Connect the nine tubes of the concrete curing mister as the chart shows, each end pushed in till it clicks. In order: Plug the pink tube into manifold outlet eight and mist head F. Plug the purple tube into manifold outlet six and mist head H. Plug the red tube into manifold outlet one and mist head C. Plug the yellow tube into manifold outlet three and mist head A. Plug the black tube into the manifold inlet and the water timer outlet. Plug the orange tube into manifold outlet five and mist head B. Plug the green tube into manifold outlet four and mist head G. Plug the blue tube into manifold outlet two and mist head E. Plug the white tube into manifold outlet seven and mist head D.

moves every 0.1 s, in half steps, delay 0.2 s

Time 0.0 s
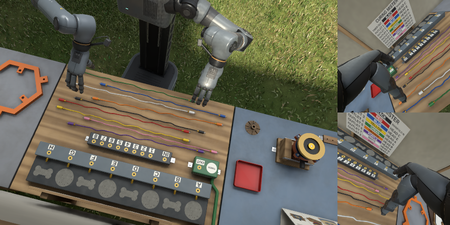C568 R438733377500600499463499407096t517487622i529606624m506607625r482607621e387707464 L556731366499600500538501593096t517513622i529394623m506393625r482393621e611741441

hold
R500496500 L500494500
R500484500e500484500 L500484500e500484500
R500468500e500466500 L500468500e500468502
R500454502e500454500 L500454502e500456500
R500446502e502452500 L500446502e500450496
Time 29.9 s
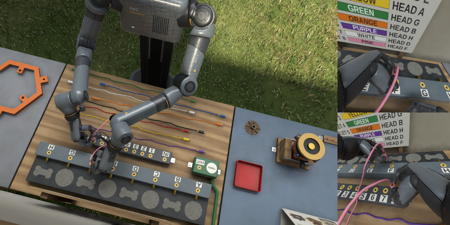C568 R440791328568572486464517408001t517534607i525557610m506545563r486543556e422770446 L443785298431572506491483598002t517467608i525443609m506455563r486457556e542747380

L496504504
L490512507498500500500
R498502502 L485516509
R494506504498500498500 L486516507498500498500
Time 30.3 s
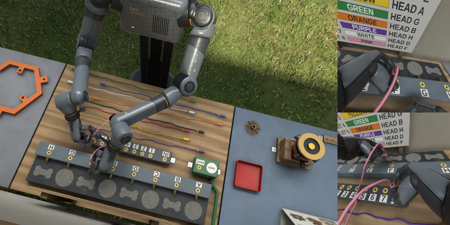C568 R440791327568572486464517408001t517534607i525557610m506545563r486543556e422770446 L442786299431572506491483598002t517467608i525443609m506455563r486457556e542747381

R492508503496500496500 L488516507
R494508504498500496500 L492516505
R498506502 L496512504
hold
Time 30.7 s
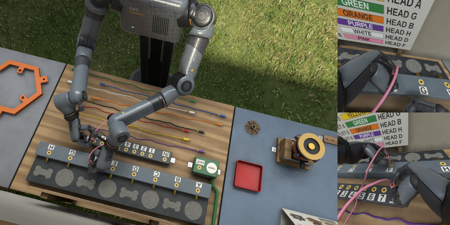C568 R439792328569571485464516408001t517534607i525557610m506545563r486543556e422771447 L440789300432573505491485598002t517467608i525443609m506455563r486457556e539748382

hold
hold
hold
R500500500496500494500 L502500498498500496500
R500502498495500492500 L502502496496500494500
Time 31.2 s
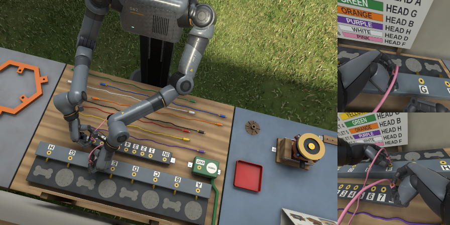C568 R438793328570570485464517408001t517534607i525557610m506545563r486543556e422771447 L439790301432573505491485598002t517467608i525443609m506455563r486457556e538748382

R500504500496500494500 L500504498
R500504500 L498506500
R502506500 L500508500
R502508500 L500508500
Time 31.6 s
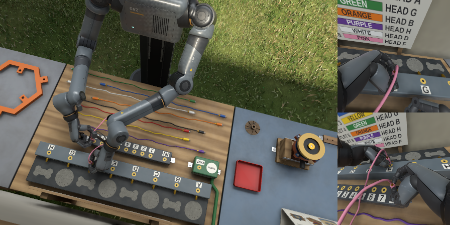C568 R438794328572567484465516408001t517534607i525557610m506545563r486543556e423771448 L439791300434575504491486599002t517467608i525443609m506455563r486457556e537748382

hold
Li499509494
L500504500t501491497i499511493
Lt502489496i499512492
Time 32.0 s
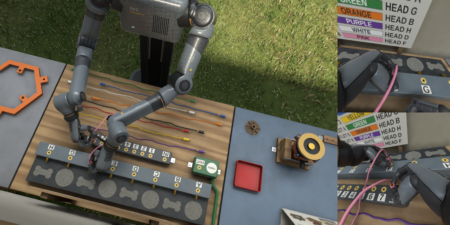C568 R439795328573567483465515408001t517534607i525557610m506545563r486543556e423771448 L439792300434575504491487599002t517467608i525443609m506455563r486457556e537748383

Lt502487495i499513491
R500504500t502509496i499491494 L500506500t503484493i499516489
R500506500 L500508500t503482492i499517487
R500508500 L500510500
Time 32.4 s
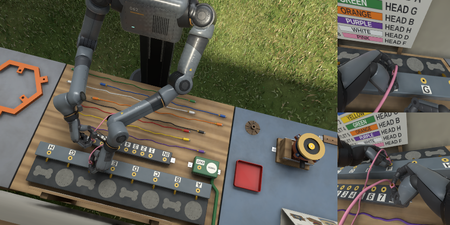C568 R439795328573567483465516408001t517534607i525557610m506545563r486543556e423771448 L439792300434575504491487599002t517467608i525443609m506455563r486457556e537748383

R500508500t503511495i499489493 L500512500
R500508500t503513494i499487492
R500510500t504514493i499486491 L500512500
Rt504516492i499484490 L500514500
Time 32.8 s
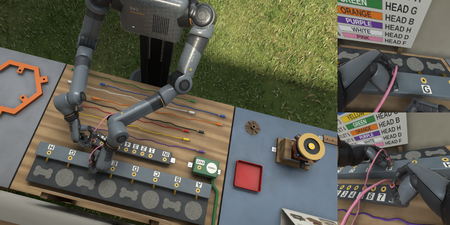C568 R439795328573567483465515408001t516534607i525558609m506545563r486543556e423771448 L439793300434575504491487599001t517467608i525443609m506455563r486457556e536748383

R500512500t504518490i499482488 L500516500
R498516500t504519490 L502520500
R498520500 L502524500
R498524500 L500528500502498496500
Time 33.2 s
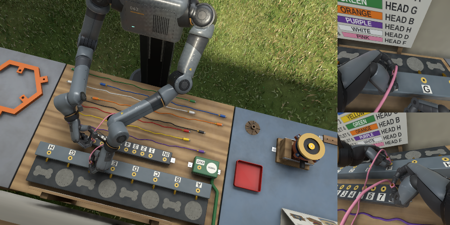C568 R439796328573567483465515408001t516534607i525558609m506545563r486543556e423771448 L439793300434575504491487599001t517467607i525443609m506455563r486457556e536748383

R500528500 L500532498503498490500
R498528500 L500532498501500488500
R498526500 L502526498501500486500
L504526498501498488500
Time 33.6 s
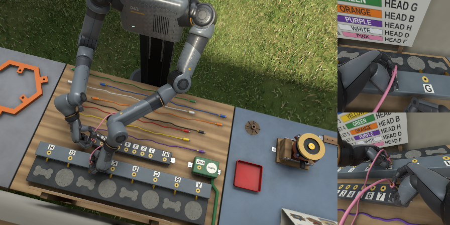C568 R439797328573566483465514407001t516534607i525558609m506545563r486543556e423771448 L439794300436577503490488599002t517467607i525443608m506455563r486457556e535747383

R498518500504500500500 Lt503482490i499517489
hold
hold
R496510500t503513494i499486492 L504518498t502487494i499512493
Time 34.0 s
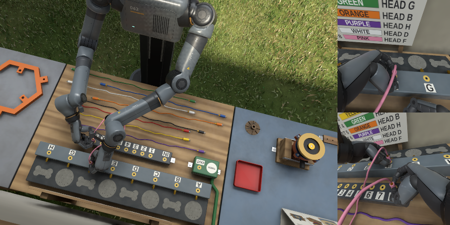C568 R439798328573566483465515408001t516534607i525558610m506545563r486543556e424771448 L439795300440580502490490599002t517467607i525443608m506455563r486457556e533746383

R498506500t501504499i500496498 L504510500t501496499i500504499
R498500500t500499500i500501500 L502504500502500498500t500501500i500499500
R498496500t500498500i500502500 L502496500t500502500
R496488500t500497500i500502500 L504486498t499503500i500498500
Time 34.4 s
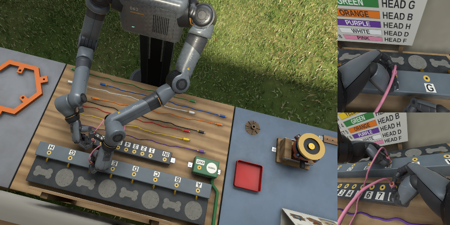C568 R439798328573567484465516408001t516534607i525558610m506545563r486543556e424771448 L439795300441580502489489599002t517468607i525443609m506455563r486457556e534747383

R494476502t500497500i500503500 L506474498t500503500i500497500
R492462503t500494501i501507500m500499502r500499502 L514460501t500505500i501493500m500501502r500501502e527496488
R488450503500500502500t501496500i501506499m500500506r500499505 L526448502t500503500m500500506r500501505
R486446503503500512500t501497500m500500506r500500506 L544436503500500496500m500500506r500501505
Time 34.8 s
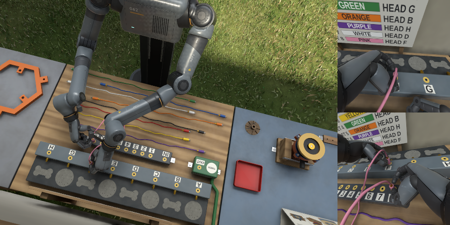C568 R438795328573567484465516408005t516531607i525561610m506545563r486543556e423771448 L440791300441581503489489599007t517471607i525440608m506455564r486457556e535747382

R484446505504500524500i500501499m500500506r500499505 L562430506499502490500m500500506r500501505
R486448505506500532500m500500505r500499505 L577436511497502480500t500499500m500500505r500501505
R486450507506500534500m500499505r500499504 L585448516498502472500m500501505r500501505
R483452509506500532500r500499503 L591462518496502468500e563486486
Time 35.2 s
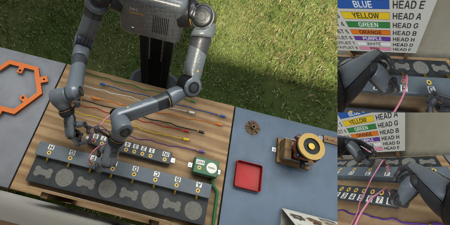C568 R434784329564576485463513408011t517527607i526566609m506544571r487541563e419769447 L451777301445584502489491599012t517474607i526435608m506456571r487459562e546747379

R481454513508500533500 L593470520496502468500e565484490
R479458517508500533500 L595478520496504468500e562488496
R479460519508500533500 L597486520496504468500e560490500
R474466524508500533500 L599492520496502466500e560490502
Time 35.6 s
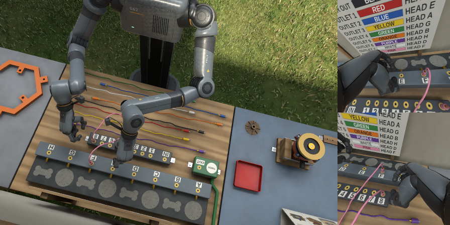C568 R429774332543590489459508409011t517527607i526566609m506543575r487540566e414765444 L471769304465594499488497599010t517473607i526435608m506457575r487460566e560745377

R472472528506500532500 L597496520496502466500e560488506
R468486532506500532500 L597502520498502468500e559488510
R468498534508500535500 L597504522498502468500e561486512
R468510534508500535500 L599508522496502466500
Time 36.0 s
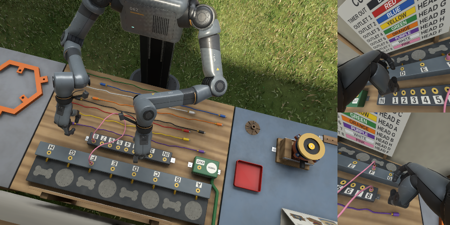C568 R423768337520598493457502410011t517527607i526566609m506543575r487540566e408761443 L493768309488599496490503599010t517473607i526435608m506457575r487460567e573743378

R470518530508500533500 L597512520496502466500
R472526526508500533500 L597518520496502468500
R474532524506500532500 L595522520496502468500
R478536523506500532500 L595526520496502468500
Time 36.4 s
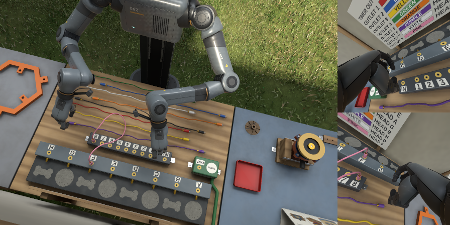C568 R415770344495600498457496410011t517527607i526566609m506543575r487540566e403759447 L515769313512599493493508599010t517473607i526435608m506457575r487460567e587740381

R481538521508500533500 L593530518496502468500e554478528
R483542517508500535500 L591538518496502468500
R485546513506500534500 L589544518496502468500
R489548511506500532500 L583554517496500468500
